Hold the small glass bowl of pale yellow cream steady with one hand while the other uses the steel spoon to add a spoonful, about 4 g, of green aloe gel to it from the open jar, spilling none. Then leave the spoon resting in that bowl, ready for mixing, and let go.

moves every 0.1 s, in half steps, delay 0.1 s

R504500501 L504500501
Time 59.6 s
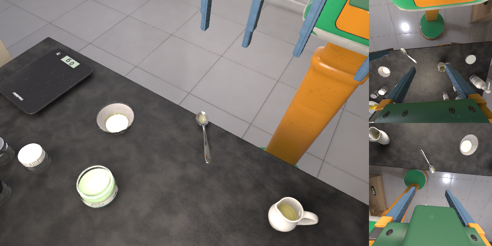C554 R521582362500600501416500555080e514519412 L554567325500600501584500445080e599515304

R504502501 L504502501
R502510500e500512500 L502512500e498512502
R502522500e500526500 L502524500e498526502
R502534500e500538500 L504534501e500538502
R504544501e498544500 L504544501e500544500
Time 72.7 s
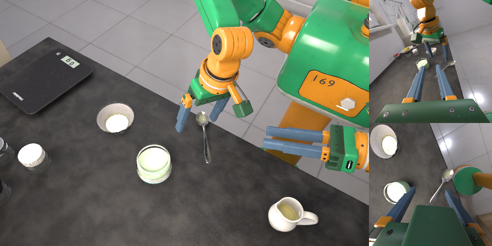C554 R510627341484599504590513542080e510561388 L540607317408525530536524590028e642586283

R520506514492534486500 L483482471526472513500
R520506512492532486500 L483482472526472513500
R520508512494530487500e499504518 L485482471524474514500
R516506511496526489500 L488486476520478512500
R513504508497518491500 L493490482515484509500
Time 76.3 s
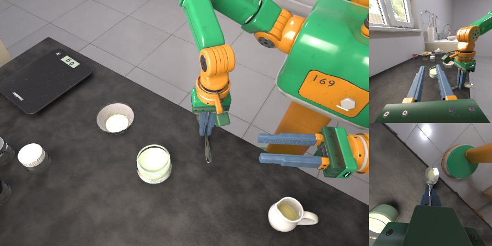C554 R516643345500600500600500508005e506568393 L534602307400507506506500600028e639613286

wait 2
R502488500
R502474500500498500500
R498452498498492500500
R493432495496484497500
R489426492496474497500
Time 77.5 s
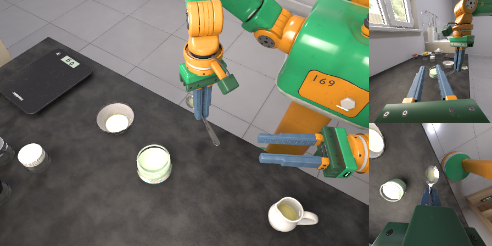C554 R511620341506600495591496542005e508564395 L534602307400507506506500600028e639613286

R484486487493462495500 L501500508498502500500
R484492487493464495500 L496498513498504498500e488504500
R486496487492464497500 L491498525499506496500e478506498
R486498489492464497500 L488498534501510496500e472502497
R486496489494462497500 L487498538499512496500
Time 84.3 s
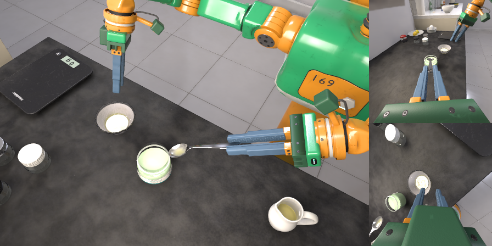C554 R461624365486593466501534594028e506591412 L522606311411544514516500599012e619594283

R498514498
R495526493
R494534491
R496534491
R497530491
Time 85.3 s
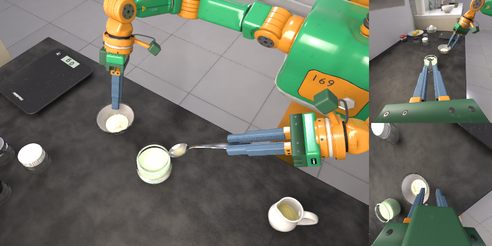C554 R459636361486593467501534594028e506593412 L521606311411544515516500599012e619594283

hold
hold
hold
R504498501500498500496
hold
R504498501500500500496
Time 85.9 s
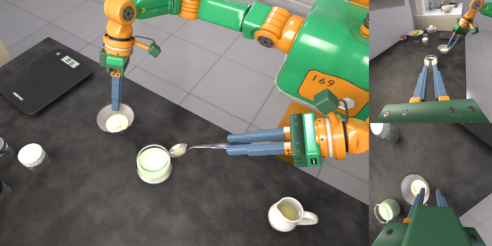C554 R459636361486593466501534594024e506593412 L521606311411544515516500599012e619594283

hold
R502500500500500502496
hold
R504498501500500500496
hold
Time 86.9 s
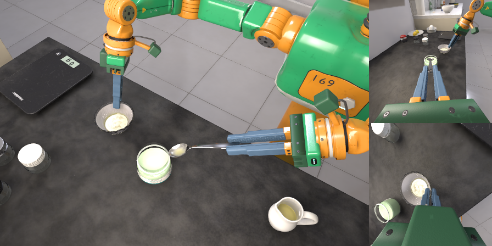C554 R459636360486593466500534594004e506593412 L522606311411544515516500599012e619594283

hold
hold
R504502503502502500506
L496498501500500498500
R502502502 L485498503499498492500
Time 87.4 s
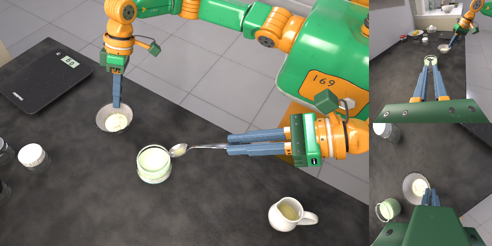C554 R459636360485593465500535594003e506594413 L522606311411544515516500599012e619594283

R502502502 L471496505497498485500
L456494508496496477500
L452500510495496473500
L454508510494496475500
L466518506496498479500
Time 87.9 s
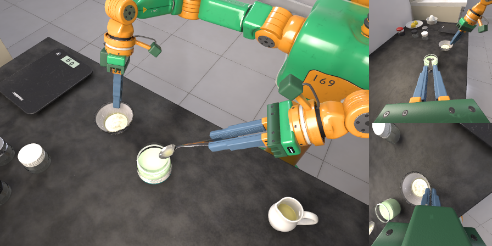C554 R459636361485593466501535594004e506594413 L512605313420559512515499599012e605585288

L479528502495498483500
L486532501496498489500
L487528502499500494500
L489524502499500496500
L489522502
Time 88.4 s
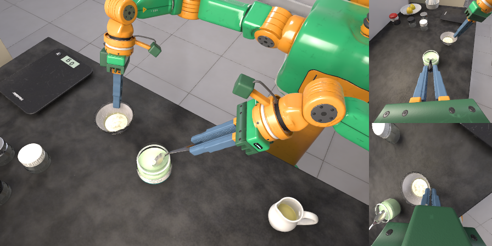C554 R459636361485593466501535594004e506594413 L506612314430570510514500599012e595584295

L491522503
L493520503502500502500
L496516501503500507500
L498510500502500513500
L504508501503500517500
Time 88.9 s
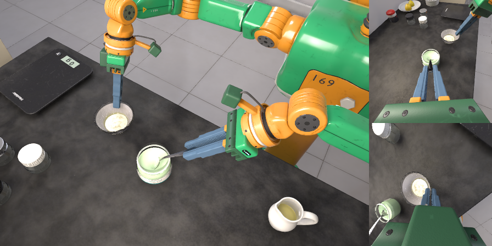C554 R459636361485593466501535594004e506594413 L503618314429570510514500599012e593587296

L508508501504500521500
L512506500504500525500
L520504500505502529500
L525506498506502534500
L523508498506500536500
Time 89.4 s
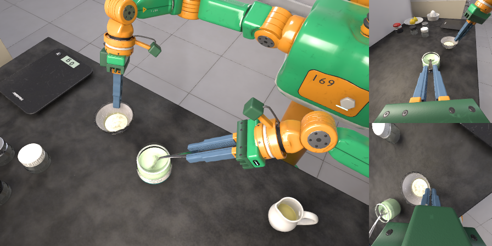C554 R459636361485593465501535594004e506594413 L505620314416553511514500599012e602595289

L520506500508500536500
L518502499508502536500
L516496499506502536500
L514488499504500535500
L513482498503498529500
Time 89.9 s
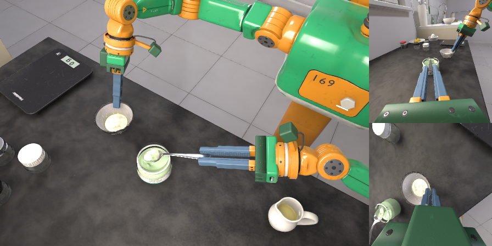C554 R459636361485593466501535594004e506594413 L510621313403522514514500599012e615615288

L511478498503498519500
L506480499502500511500e506518509
hold
hold
hold
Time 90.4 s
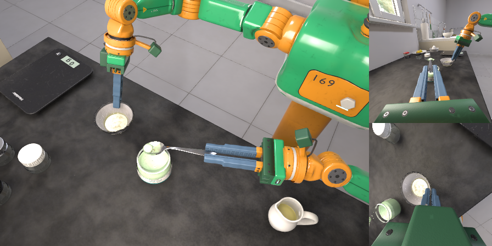C554 R459636361485593465501535594004e506594413 L512617313401507514514500599012e619623292

hold
hold
hold
hold
hold
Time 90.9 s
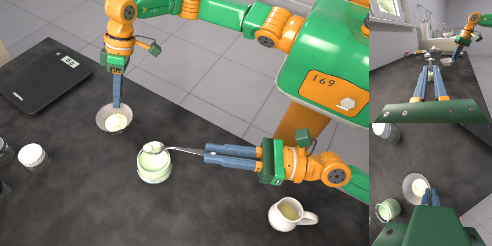C554 R459636361485593466501535594004e506594413 L512617313401507514514500599012e619623292

L494500509
L486500520500502502500
L474500532500504502500e467518525
L466502541500506502500e457522535
L461502546502506502500e453520538
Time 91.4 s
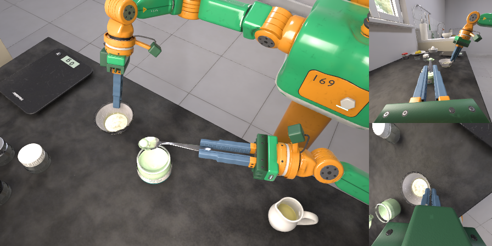C554 R459636361485593466501535594004e506594413 L508618317401506516516500599012e615625294

L461502548502506502500
L461502548500506500500
L461504550500506502500
L461504550500506502500
L461504548500506500500
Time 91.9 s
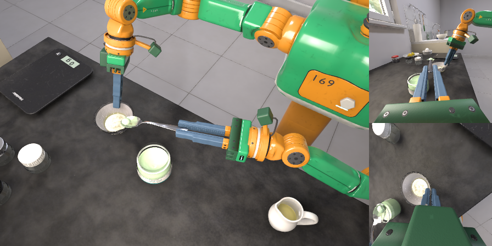C554 R459636361485593466501535594004e506594413 L497619329402505521521500598012e603628304

L464506544497506491500
L465512538495506481500
L473514526491504472500
L483516513490500468500
L489520506491500470500
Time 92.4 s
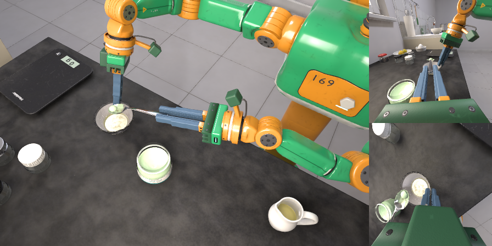C554 R459636361485593465501535594004e506594413 L486621339405517526526500597012e591620309

L489524504492500474500
L491522503
L495520503
L496518501500500502500
L498518502501500504500
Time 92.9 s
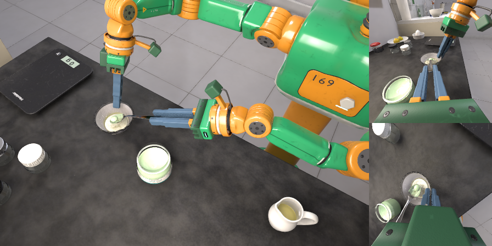C554 R459636361485593466501535594004e506594413 L483626340409534524526500597012e586612310

L498514502
L500508502
L502502502500500502500
hold
hold
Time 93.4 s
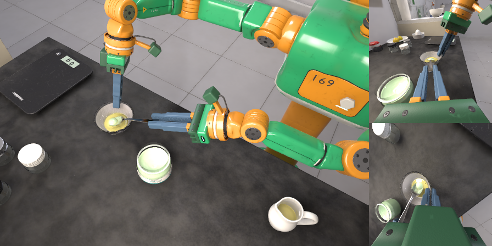C554 R459636361485593466501535594004e506594413 L482630341409532525526500597012e586614312

L502500500
hold
hold
hold
L502498500500500500515
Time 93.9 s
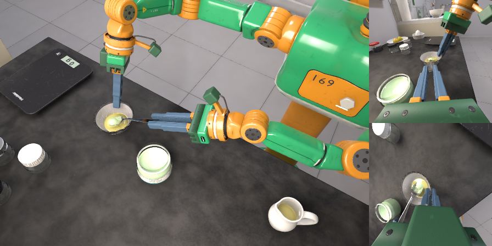C554 R459636361485593466501535594004e506594413 L482630341408532525526500597012e586615312

hold
hold
hold
hold
hold
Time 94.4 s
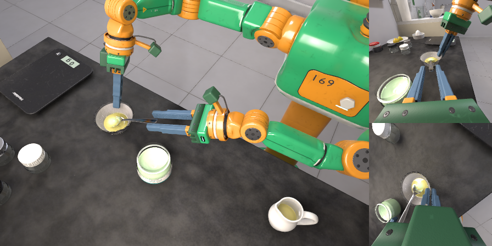C554 R459636361485593466501535594004e506594413 L482630341408532525526500597027e586614312

R502502502502500500524 L510496500e504494491
L519490497e509498483
L530480491
L545472488
L563468479
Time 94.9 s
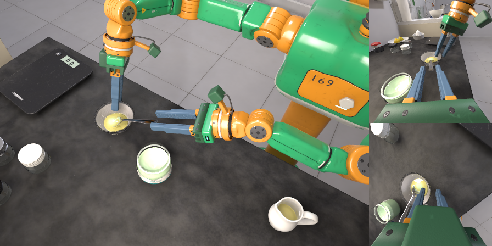C554 R458637361486593466501534594028e506593413 L485627340408532524526500597027e588615308

R504496501500500500500 L574466471
R504492503 L581466466
R505484505 L584466464
R505470505500498502500 L584466464
R508454503501498504500 L583466466e565478453
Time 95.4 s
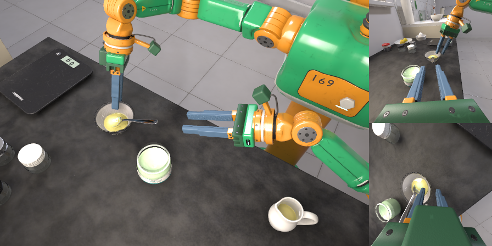C554 R459635361486593466501534594028e506593412 L505618332408532524525500597027e602616295

R514442492503496509500 L581466466e569474457
R520438481502492511500 L577466465
R518450479503492509500 L562474472500502498500
R513468486501496506500 L539484485
R505484495499498504500 L519492493
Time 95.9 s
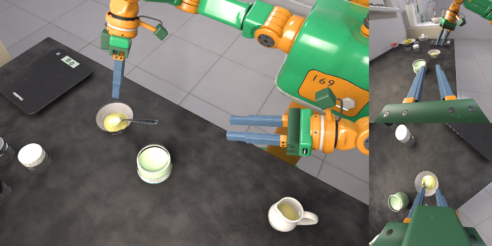C554 R462621358481592467494532594028e505588411 L525610323408532524526500597027e620611286

hold
hold
hold
R510498490501496504540
R518494477502492511540
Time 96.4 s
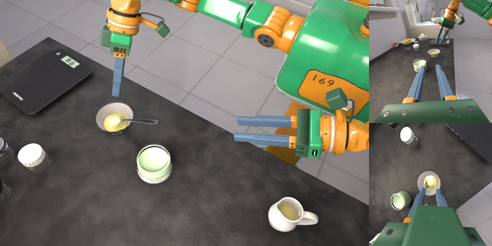C554 R462619358480592467492533594028e505587411 L527609322409532525526500597027e622610285

R529490463505488519540
R539488450506484525524
R545488443505480527500
R545490441503478527500
R543494441503478527500e495480481
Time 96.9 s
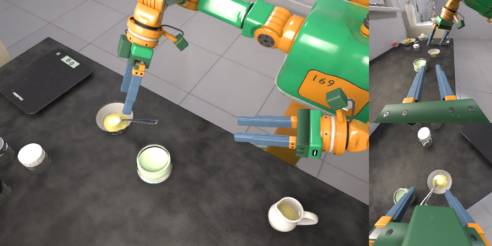C554 R470617347467589468476525594079e505585410 L527609322409532525526500597027e622610285

R543498441503480527500
R545504439503480527500
R545506439503478527500
R545508439505478527500
R545510441505478527500
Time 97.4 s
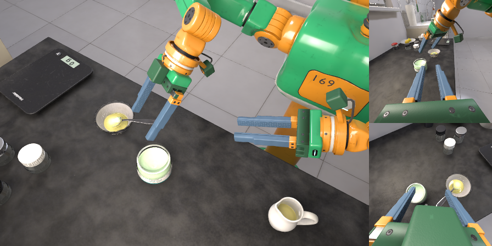C554 R480618331450580465455511589079e504577403 L527609322409532525526500597027e622610285

R539510454503482519500
R526506470500488512500
R513502486499494506500
R507500495
hold
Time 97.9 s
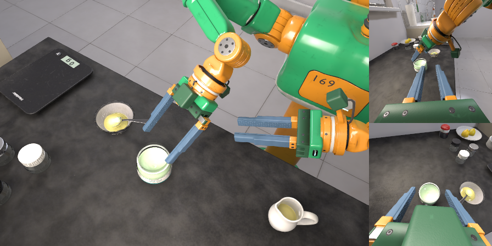C554 R488620321442572461444499583079e505569392 L527609322409532525526500597027e622610285

hold
R498506498
R495512495
R491522492
R490530490
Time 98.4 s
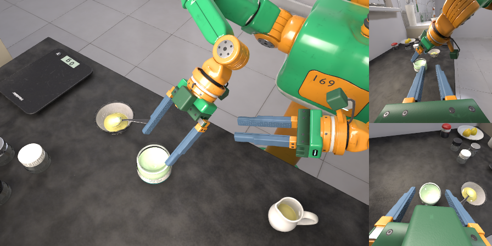C554 R487621320443572461443500582079e505569391 L527609322409532525526500597027e622610285

R491530492
R495524495e491518492
R498516498e493514495
R500510500
hold
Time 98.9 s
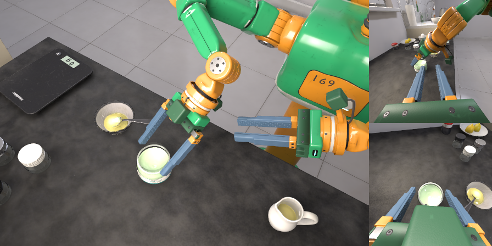C554 R485628318443572461443500582079e503572389 L527609322409532525526500597027e622610285

R502500500
hold
R502500500
R502500500500500500472
hold
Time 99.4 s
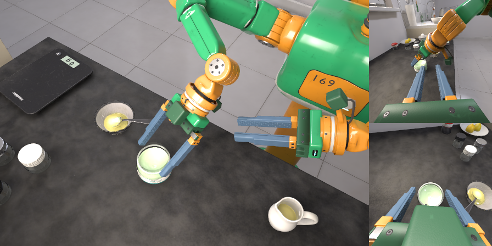C554 R484629318443572461443500582079e503573389 L527609322409532525526500597027e622610285

hold
hold
hold
hold
hold
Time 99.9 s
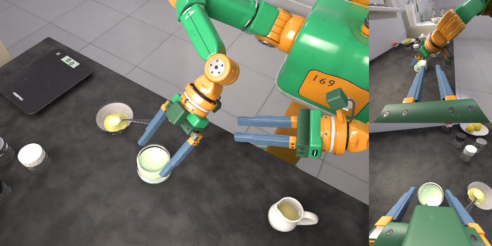C554 R484629318443572461443500582076e503573389 L527609322409532525526500597027e622610285

hold
hold
hold
R500492500
R491488496
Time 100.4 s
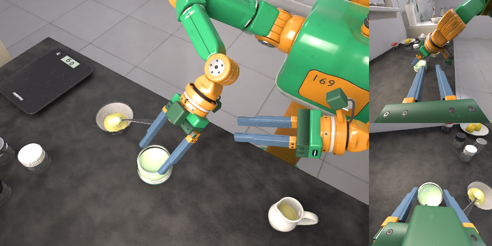C554 R484629318443572460443500582067e503573389 L527609322409532525526500597027e622610285

R468486486
R448490474
R435492468500500502500
R429494467
R427494467
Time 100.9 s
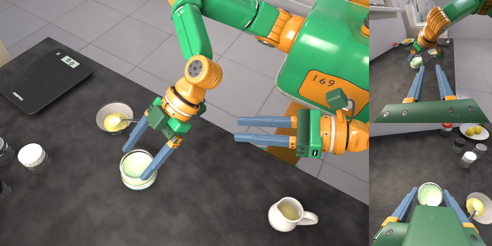C554 R474627313444573461443500582067e503572386 L527609322409532525526500597027e622610285

R430496469
R444500474
R459504480499500504500
R477506490
R492504497
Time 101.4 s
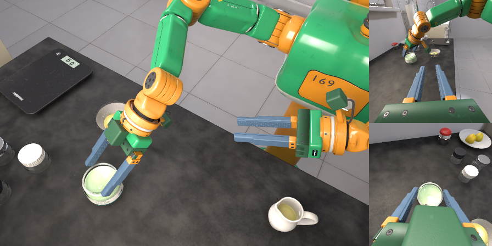C554 R457628305443572461443500582067e503574378 L527609322409532525526500597027e622610285

R500502500
hold
hold
hold
R504500501500500500513
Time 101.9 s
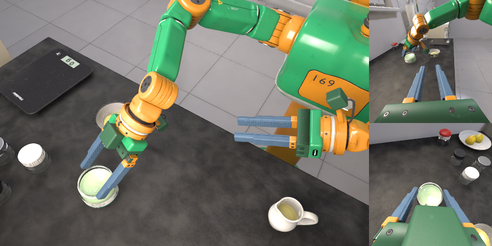C554 R455629305443572461443500582067e503575377 L527609322409532525526500597027e622610285

hold
hold
R502498500
hold
hold
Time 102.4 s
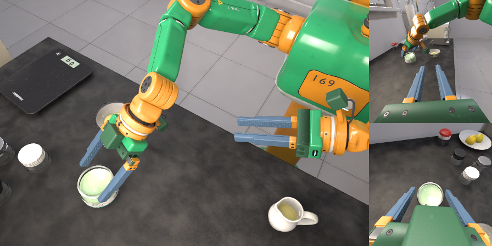C554 R456629304443572461443500582080e503575377 L527609322409532525526500597027e622610285

hold
R504490503 L502500500500500500540
R506478503 L502500500500500500540
R511456506e502492511 L504498503500500500540
R518440511 L504498503500500502529
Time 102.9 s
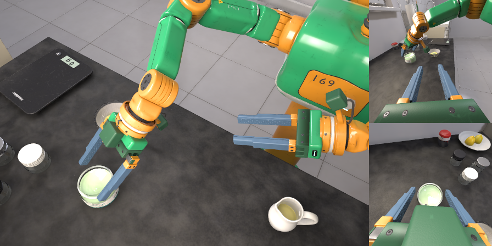C554 R456627305443572461443500582080e503574377 L527609322409532525526500597051e622610285

R525428517
R531420520
R533418522
R533424520
R525442517
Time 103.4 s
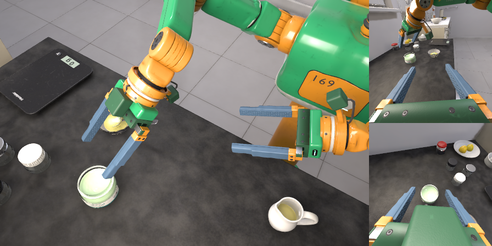C554 R462608309443572460443500582080e506567383 L527608322408532525526500596080e622610285

R518460511
R509478506
hold
hold
hold
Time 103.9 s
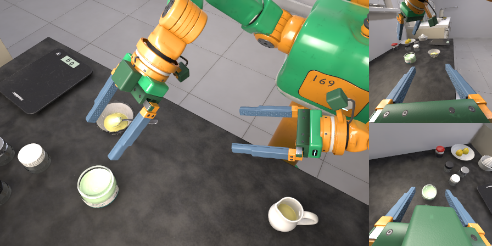C554 R466599311443572461443500582080e508564385 L527608322408532525526500597080e622610285

hold
hold
hold
hold
hold
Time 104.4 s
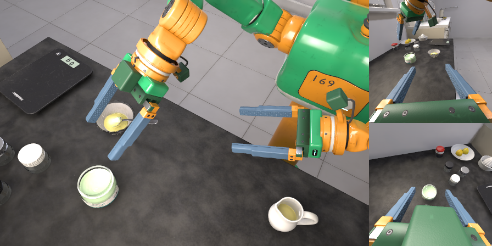C554 R466599311443572461443500582080e508564385 L527608322408532525526500597080e622610285

hold
hold
hold
hold
hold
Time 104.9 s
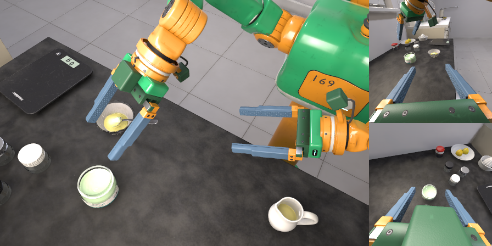C554 R466599311443572461443500582080e508564385 L527608322408532525526500597080e622610285

hold
hold
hold
hold
hold
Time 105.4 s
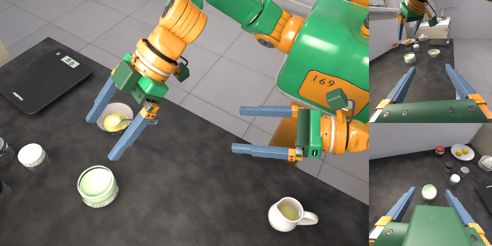C554 R466599311443572461443500582080e508564385 L527608322408532525526500597080e622610285

done
